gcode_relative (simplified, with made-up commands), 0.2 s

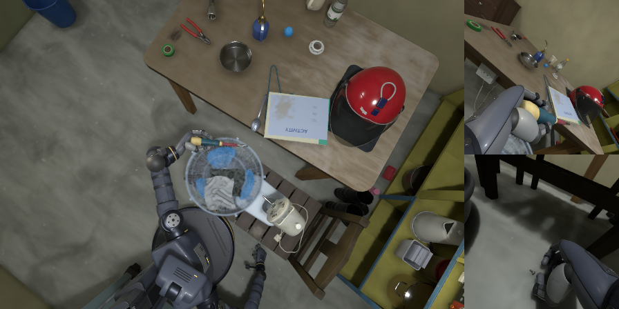R 344 -240 7, -19 24 -95, 78 62 0, 7, tips 17 31 107, 18 63 108, 6 44 74, -10 41 64, -21 39 58. L 405 438 920, 83 -52 -20, -50 -85 17, 16, tips 17 -28 124, 24 -60 125, 7 -58 124, -10 -43 56, -22 -41 51. Camera 413 237 1897, 5 12 -99, 89 -45 -1

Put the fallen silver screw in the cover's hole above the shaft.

T1 G91 G1 X-4.3 Y0.8 Z1.2 A-0.2 B0.0 C-7.2 S7.3
T2 G91 G1 X0.0 Y0.0 Z0.0 A0.0 B0.0 C0.0 S1.7
